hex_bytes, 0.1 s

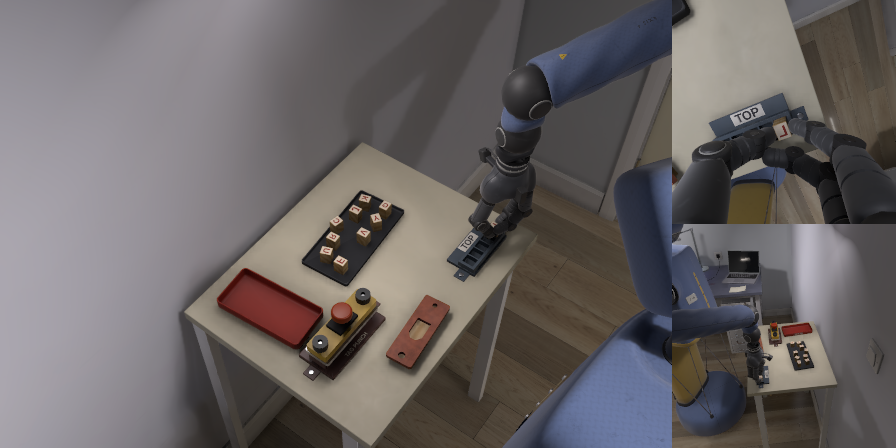R 290 1247 1004, 0 100 0, 90 0 45, 0, tips 0 -22 177, 15 15 179, -15 -14 154. Camera 1294, -2 77 63, 100 3 0

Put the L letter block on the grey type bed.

800800800800800800F798007DC80B8008167F3800800800
